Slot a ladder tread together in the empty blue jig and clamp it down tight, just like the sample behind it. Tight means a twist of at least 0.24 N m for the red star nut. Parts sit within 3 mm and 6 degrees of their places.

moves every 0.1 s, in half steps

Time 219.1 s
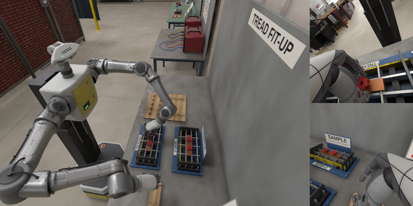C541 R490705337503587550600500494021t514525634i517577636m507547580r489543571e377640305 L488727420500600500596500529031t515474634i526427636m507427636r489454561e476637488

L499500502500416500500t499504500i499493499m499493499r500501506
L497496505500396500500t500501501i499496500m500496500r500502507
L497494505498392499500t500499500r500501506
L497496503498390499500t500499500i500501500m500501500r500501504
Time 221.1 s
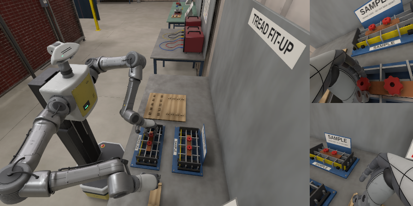C541 R490704337503587550600500494021t514525634i517577636m507547580r489543571e377640305 L488727420500600500408500461028t515474634i526430636m506430635r489456571e467616477

Li500501500m500505500
Lt501492499i499503499m500502499
Lt501484496i499507498m500505497r500500497
L496498501500522500500t502477494i499511497m500509496
L499498502500564500500t501485496i499508497m500507497r500500497
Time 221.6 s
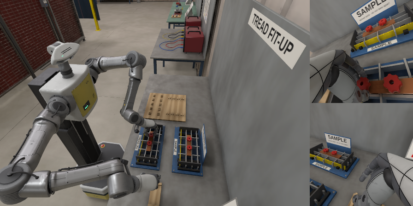C541 R490705337503587550600500494021t514525634i517577636m507547580r489543571e377640305 L488727420500600501404500473024t515471634i526430636m507431635r489456569e467616477

L500498502500598500500t501487497r500500497
L499498502498610500500t501486496m500507497r500500497e527496590
L499498502498614500500t501483496i499509498m500508497r500500497
L499498502498614500500t501480495r500499497e526516601
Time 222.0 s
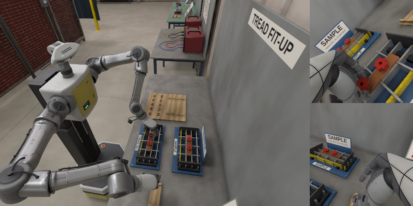C541 R490704337503587550600500494021t514525634i517577636m507547580r489543571e377640305 L488727420500600501410500543025t515472634i526431635m507431635r489456565e473615495

L499496502498612500500t501480494i498510497m500509496r500499497
L497498503499612502500t501479494r500499497
L499498504499612502500t501480494
L499496504497612503500t501480494m499509497r500499498
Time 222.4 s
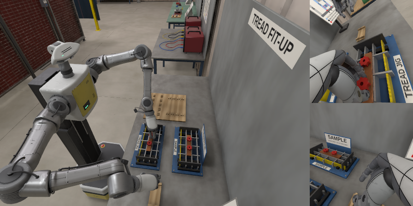C541 R490705337503587550600500494021t514525634i517577636m507547580r489543571e377640305 L488727420501600501481499598024t515471634i525431635m507431635r489455561e476619510

L499498504497612503500t501480494
L499498504499612502500t501480494r500499499e509544471
L500498502500612502500t501480495i499511497
L500496502500612502500t501481494
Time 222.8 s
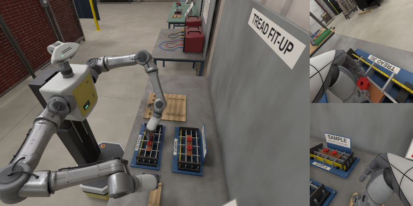C541 R490705337503587550600500494021t514525634i517577636m507547580r489543571e377640305 L488727420501600500560500580024t515470634i526430635m506431635r489454560e477626505

L501498504500612502500t500481494
L499498502500612502500t500481494e490564404
L499496502502590500500t500490498i499506498m500506498e488556421
L499496502502544500500t500499500i500501500m500501500
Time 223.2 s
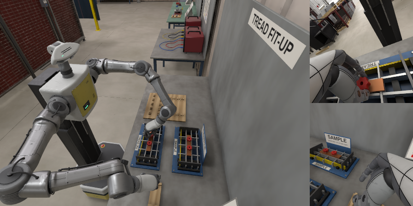C541 R490705337503587550600500494021t514525634i517577636m507547580r489543571e377640305 L488727420500600499598500522025t515471634i526430635m506430635r489454560e476637489

L499498502t500501500i500499500m500499500
L499498502502498500500
L499498502502496500500t500501500i500499500
L499498502500496500500m500499500
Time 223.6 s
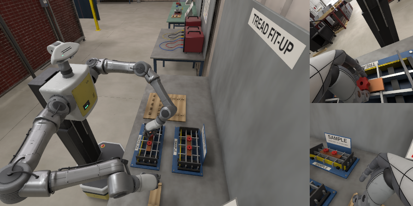C541 R490704337503587550600500494021t514525634i517577636m507547580r489543571e377639305 L488727420500600500597500522028t515472634i526428636m506429636r489454560e476638488

L499498502500476500500t499504500i500495500m500496500
L499500502500434500500t499504500i499494500m501493499r500502505
L497498503498404500500i499496500m501495500r500503507
L497496505498392499500t500501500m501498500r500502508
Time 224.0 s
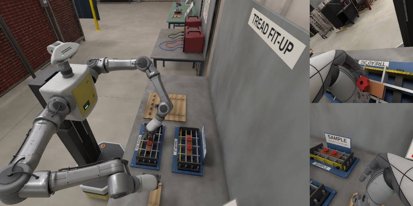C541 R490705337503587550600500494021t514525634i517577636m507547580r489543571e377640305 L488728420500600501574499567038t514476634i526423636m507422635r489456566e478634499

L497496503498388499500r500501506
L496496501498388499500r500500504
L498496500498390499500
L498496500498390499500
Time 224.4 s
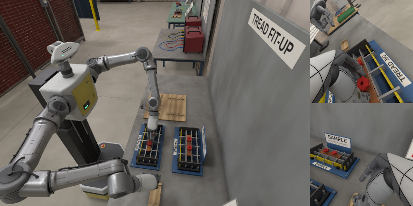C541 R490704337503587550600500494021t514525634i517577636m507547580r489543571e377640305 L488728420500600501501499600038t514476634i525423636m507422635r489457571e477623511

L496496501498390499500
L497496503498390499500
L497498503500390498500
L499500504501390498500e486490429
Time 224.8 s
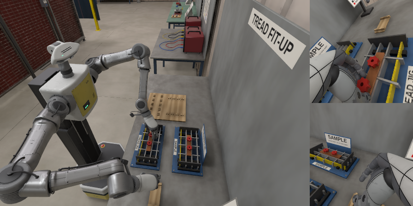C541 R490704337503587550600500494021t514525634i517577636m507547580r489543571e377640305 L488727420499600499427499569038t514476634i525423636m507422635r489457571e474614502

L497500505501390498500
L495500505503390497500e478500405
L497498503503390497500e470498392
L496498501503390497500
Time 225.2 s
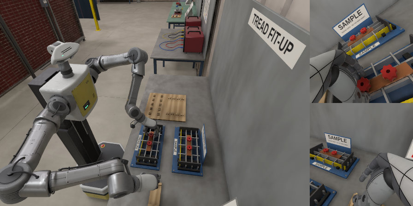C541 R490704337503587550600500494021t514525634i517577636m507547580r489543571e377640305 L488727420499600499400499494038t514476634i525423636m507422635r489457571e470614485

L494498501503410497500t500497500i500504500m500503500e483526432
L493500504504450499500t501495500i500506500m500505500
L497500505502482500500i500506500m500505500
Lt501496500i500506500m500505500
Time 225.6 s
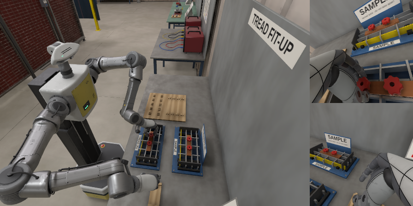C541 R490705337503587550600500494021t514525634i517577636m507547580r489543571e378640305 L488728420500600499408500462029t515473634i526429636m507428635r489457571e467617477

Lt500501500i500506500m500505500
L498498500502500500500i500502500m500505500
Lt500497499i500504499m500501499
Lt501487498i499507498m500504498r500500498
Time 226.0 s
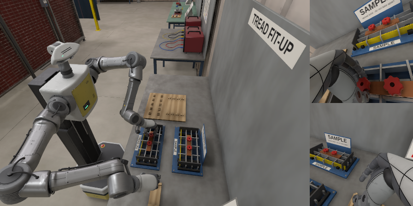C541 R490705337503587550600500494021t514525634i517577636m507547580r489543571e377640305 L488728420500600500408500462027t515474634i526431636m507430635r489457571e467617477

L496498501500520500500t502479495i498510497m499508497r500500497
L498498500500564500500t502477494i498512496m499510496r500500497
L499498502498598500500t502478494i498514496m500511496r500500497e522488571
L499498502498610500500t502478494r500500497
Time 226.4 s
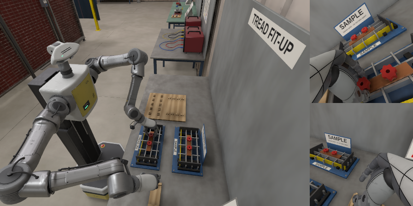C541 R490704337503587550600500494021t514525634i517577636m507547580r489543571e377640305 L488728420500600501401500512024t515472634i526432636m507431635r489457567e470615485

L499498502498612500500t502478493r500500497e527506598
L497498503498614500500t502477493r500499497
L497498503498612500500t502477493r500499497e519518592
L497498503499612502500t502477494m499510496r500499497
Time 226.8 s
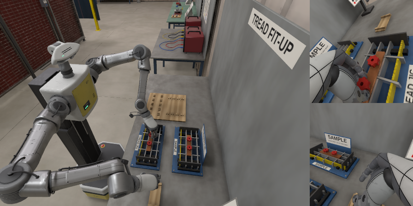C541 R490704337503587550600500494021t514525634i517577636m507547580r489543571e377640305 L488728420501600501442500582024t515472634i526432636m507431635r489456563e475616504

L497498503499614502500t502478494
L499498502499612502500t502477493r500499498
L499498504499612502500t502477493
L499498504499612502500t502477493r500498499
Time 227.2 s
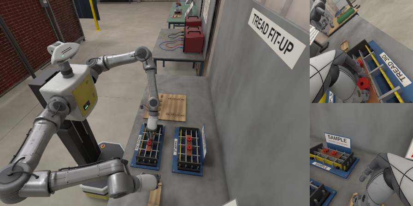C541 R490705337503587550600500494021t514525634i517577636m507547580r489543571e377640305 L488728420501600500523499597024t515471634i526431636m506431635r489454560e477622510

L499498504499612502500t502478493
L499498504500610502500t502478493
L499498504502612501500t502478493
L499496502502612501500t501478494
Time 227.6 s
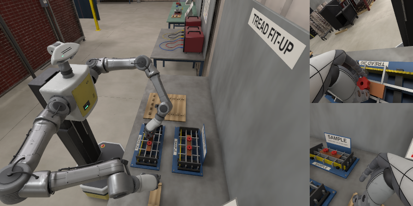C541 R490705337503587550600500494021t514525634i517577636m507547580r489543571e377640305 L488728420501600500587500549024t515471634i526431636m506431635r489453560e477631497

L499496502502590501500t501488497i499508498m500506498e488560421
L499498502502544500500t500499500i500501500m500501500
Lt500501500i500499500m500499500
L499498504500498500500
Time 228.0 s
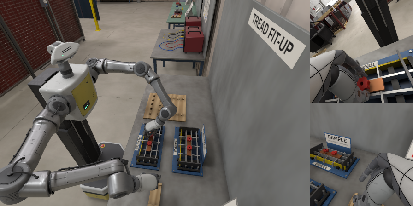C541 R490704337503587550600500494021t514525634i517577636m507547580r489543571e377639305 L488728420500600500598500521028t515473634i526429637m506429636r489453560e476638488

L501498504500496500500i500500499m500500499
L500498502500496500500t500501500i500499500m500500499
L499498502500476500500t499504500i499496500m500496500
L499498502500434500500t499505500i499491499m500493500r500502505
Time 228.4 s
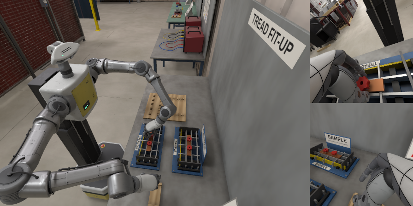C541 R490705337503586550600500494021t514525634i517577636m507547580r489543571e377639305 L488728420500600501594500535033t514475634i526426636m506426636r489453560e476638490

L497498503500404500500t500503500i499494499m500495500r500503507
L497496505498392499500t500500499r500503507
L497496503498388499500t500499500i500501500r500501506
L496496501496388501500
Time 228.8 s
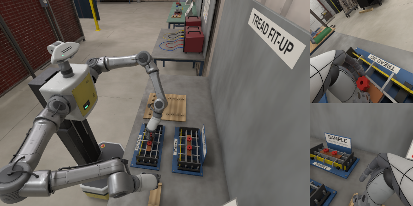C541 R490704337503587550600500494021t514525634i517577636m507547580r489543571e377639305 L488728420500600501540499591038t514476634i525422636m506422635r489457570e478629507

L496496501496390499500
L498496500498390499500r500500501
L498498500498390499500
L497498503500390498500
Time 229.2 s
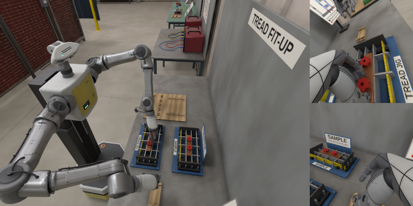C541 R490705337503587550600500494021t514525634i517577636m507547580r489543571e377640305 L488728420499600500461500592038t514476634i526422636m506422635r489456571e476618509

L497498503500390498500
L499498504501390498500e486488427
L497500505501390498500
L497500505501388498500e485514417
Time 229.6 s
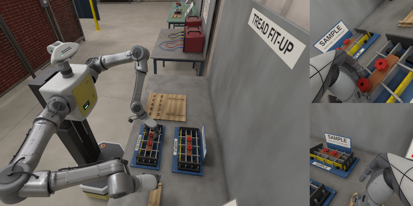C541 R490705337503587550600500494021t514525634i517577636m507547580r489543571e377640305 L488728420499600499406499535038t514476634i526423636m506422635r489456571e472614495

L497498503503390497500
L495500503504390499500
L492498502504410499500t501497500i500504500m501503500
L492500502504450499500t501495500i500506500m501505500
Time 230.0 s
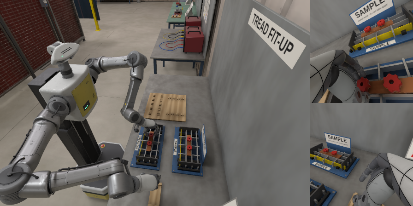C541 R490705337503587550600500494021t514525634i517577636m507547580r489543571e377640305 L488727420500600499406499466034t514474634i526425636m507424635r489456571e469618480

L497500503504480499500t501495500i500506500m500505500
Lt501495500i500506500m500505500
Lt500501500i500506500m500505500
Li500501500m500505500
Lt501495499i500503499m500502499
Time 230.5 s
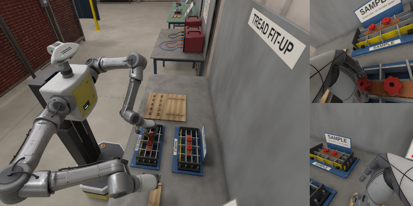C541 R490704337503587550600500494021t514525634i517577636m507547580r489543571e377640305 L488728420500600500408500461027t515474634i526430636m507430636r489456571e468618478

Lt502486497i499506498m500504498r500500498
L497498503500506500500t502481495i499509497m500506497r500500497
L499498502500542500500t502483496r500500497
L500498502498584500500t501484496m499507497r500500497e519490559
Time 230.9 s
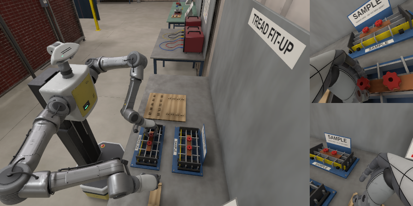C541 R490705337503586550600500494021t514525634i517577636m507547580r489543571e377640305 L488728420500600501402500482024t515471634i526432635m507430635r489456568e469618480

L499496502498606500500t501483496r500500497
L499496502498612500500t502480495i498509498m500508497r500500497e523496591
L499498502498614500500t502478494i498511497m500509497r500499497
L499498502498614500500t502477493r500499497e520514596
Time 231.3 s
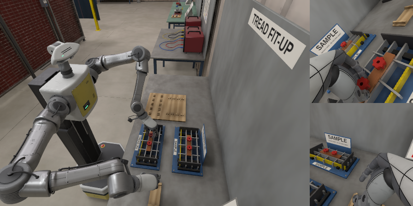C541 R490704337503587550600500494021t514525634i517577636m507547580r489543571e377640305 L488728420500600501420500560024t515471634i526432636m507431635r489456564e474616498

L499496504498612500500t502477493r500499497
L499498502498612500500t502477493m500509496
L499498502499614502500t502478493r500499498
L499496504499614502500t502478493
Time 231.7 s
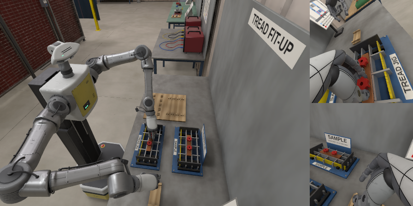C541 R490704337503587550600500494021t514525634i517577636m507547580r489543571e377640305 L488728420501600501491499600023t515470634i526432636m507431635r489455561e476620510

L501496504499612502500t502478493r499498499e509538485
L500498502499612502500t502478493
L499498502500612502500t502478493
L499496502500610502500t502478493
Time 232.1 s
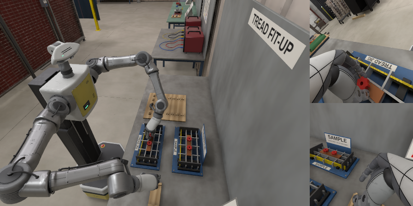C541 R490704337503587550600500494021t514525634i517577636m507547580r489543571e377640305 L488728420501600500568500574023t515470634i526431636m507430635r488453560e477628504

L499496502500612502500t502479493
L499496502500608500500t501483495i498510497m500508497e488562406
L499496502502568500500t500494499i499504499m500503499
Lt500501500i500499500m499500500
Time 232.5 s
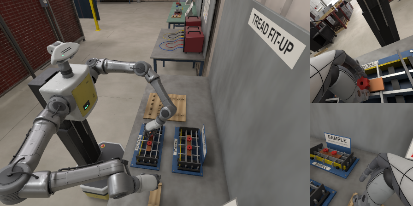C541 R490705337503587550600500494021t514525634i517577636m507547580r489543571e377639305 L488728420500600500598500521025t515471634i526431636m507430635r488453560e476637488

L499498502502502500500m500499500
L499498502500496500500
L499498502500496500500t500501500i500499500m501499500
L499498502500492500500t500502500i500498500m500498500
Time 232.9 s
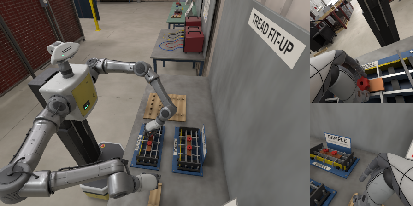C541 R490704337503587550600500494021t514525634i517577636m507547580r489543571e377640305 L488728420500600500597500523028t515473634i527429636m507428636r488453560e476637488

L499498502500458500500t499506500i500492500m500494500r500501503
L499498502500416500500t499504500r501503506
L497498505498394500500t500501500i499496500m500497500r501503507
L497496505498390499500r500502507
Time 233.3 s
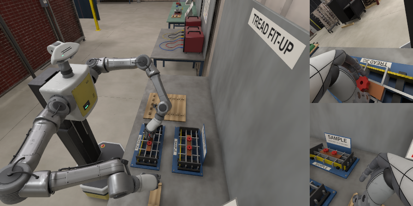C541 R490704337503587550600500494021t514525634i517577636m507547580r489543571e377640305 L488728420500600501566499575038t514476634i526422636m507422636r489456567e478632501

L497496503498390499500i499501500
L496494501498390499500r500500503
L496496501498390499500
L498496500498388499500
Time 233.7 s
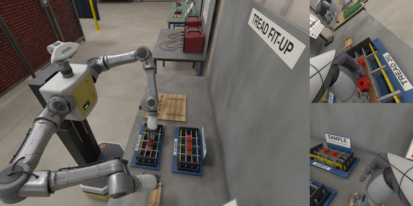C541 R490704337503587550600500494021t514525634i517577636m507547580r489543571e377640305 L488728420500600501490499600037t514476634i525423636m507422636r489456571e477622511

L498498500498390499500
L497498503500390498500
L497498503500390498500
L499498502501390498500e487496423
